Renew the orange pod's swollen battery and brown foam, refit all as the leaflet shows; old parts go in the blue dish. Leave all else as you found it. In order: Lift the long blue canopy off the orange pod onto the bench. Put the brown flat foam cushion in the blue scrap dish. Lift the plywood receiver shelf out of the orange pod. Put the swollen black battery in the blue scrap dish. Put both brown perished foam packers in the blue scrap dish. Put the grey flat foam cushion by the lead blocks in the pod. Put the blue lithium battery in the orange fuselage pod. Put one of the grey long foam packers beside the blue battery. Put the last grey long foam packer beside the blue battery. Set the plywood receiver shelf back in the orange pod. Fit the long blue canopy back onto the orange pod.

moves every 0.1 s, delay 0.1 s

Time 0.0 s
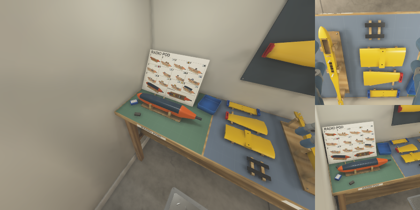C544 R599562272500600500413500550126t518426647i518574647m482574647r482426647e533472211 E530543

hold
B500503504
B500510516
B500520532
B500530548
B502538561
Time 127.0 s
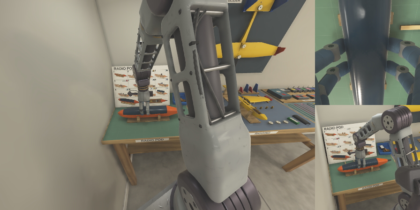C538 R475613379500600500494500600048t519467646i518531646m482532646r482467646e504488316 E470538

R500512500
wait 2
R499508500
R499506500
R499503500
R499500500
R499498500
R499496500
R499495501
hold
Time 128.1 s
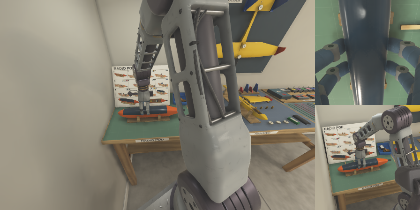C538 R475613379500600500494500600048t519467646i518531646m482531646r482467646e504488315 E470538

hold
R499497501t500509498i500487497m500487497r500514497
Rt500501500i500500501m500500501r500501500
Rt500499500i500501500m500501500r500499500
hold
Rt500500499i500500499m500500499
R500500500t500499500i500501500m500501500r500500499
Rt500496500i500505500m500505500r500496500
Rt500491500i500509500m500509500r500492500
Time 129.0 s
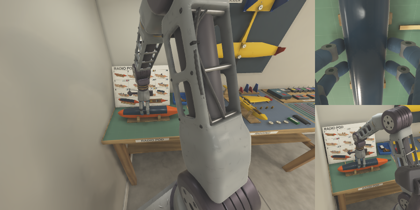C538 R475612379500600500494500600053t519464646i518533646m482533646r482464647e504487315 E470538

Rt500493500i500509500m500509500r500492500
Rr500495500
hold
R500498500
R500490500i500501500
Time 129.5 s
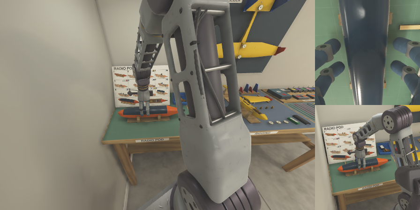C538 R475612379500600500494500600070t519456646i518543646m482543646r482456647e504487315 E470538

R500480500
R500468500
R500460500
R500455500
R500456500
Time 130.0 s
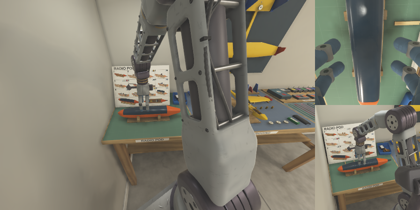C538 R475598379500600500494500600071t519456646i518543646m482543646r482456647e508483307 E470538

R500463500
R500473500
R500486500
R500494500
hold
